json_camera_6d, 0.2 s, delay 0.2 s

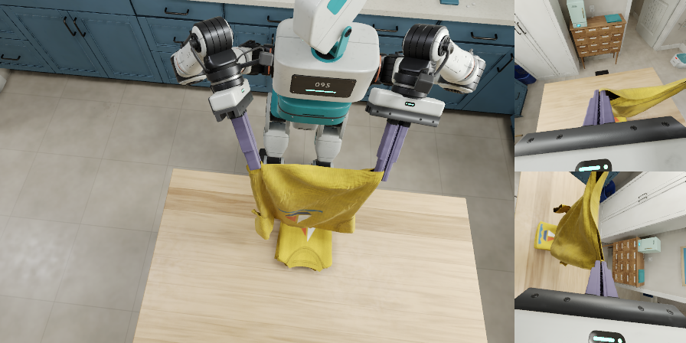R -6 -19 697, 30 88 37, -18 44 -88, 3. L 260 4 686, -17 91 37, -98 -18 0, 2. Base. Camera 1155, 0 -40 -92
{"right": {"position": [-0.006, -0.019, 0.697], "rotation": [0.938, -0.195, -0.286, -0.179, 0.435, -0.882], "gripper": 0.003}, "left": {"position": [0.260, 0.004, 0.686], "rotation": [-0.071, 0.365, -0.928, -0.983, -0.182, 0.004], "gripper": 0.002}, "base": [0.000, 0.000, 0.000]}

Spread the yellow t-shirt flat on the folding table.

{"right": {"position": [-0.007, -0.020, 0.697], "rotation": [0.937, -0.196, -0.288, -0.180, 0.436, -0.882], "gripper": 0.000}, "left": {"position": [0.259, 0.004, 0.686], "rotation": [-0.070, 0.364, -0.929, -0.983, -0.182, 0.003], "gripper": 0.000}, "base": [0.000, 0.000, -0.157]}
